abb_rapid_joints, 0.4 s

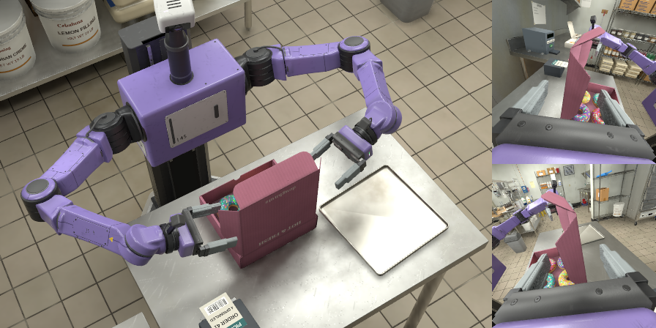R joints 111 62 85 93 146 66 -84, 543 -142 1119, 14 96 -24, 99 -13 3, 94. L joints 107 64 90 94 142 68 -82, 540 157 1119, 15 -96 -24, -99 -15 -3, 94. Torso joints 617. Base. Camera 1240 -462 2440, -51 28 -81, 51 86 -2
T_ROB_R: MoveAbsJ [110.6,61.8,85.5,92.7,146.0,66.3,-83.6], vmax, fine, tool0;
T_ROB_R: g_MoveTo 93.8;
T_ROB_L: MoveAbsJ [107.1,64.3,90.3,93.7,142.4,67.5,-82.0], vmax, fine, tool0;
T_ROB_L: g_MoveTo 94.0;
Set_torso [616.9];
Set_base [0.0,0.0,0.0];

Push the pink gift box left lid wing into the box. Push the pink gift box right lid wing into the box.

T_ROB_R: MoveAbsJ [110.4,59.0,85.6,94.4,146.8,61.1,-80.4], vmax, fine, tool0;
T_ROB_L: MoveAbsJ [106.9,60.9,90.3,94.9,143.1,62.5,-78.8], vmax, fine, tool0;
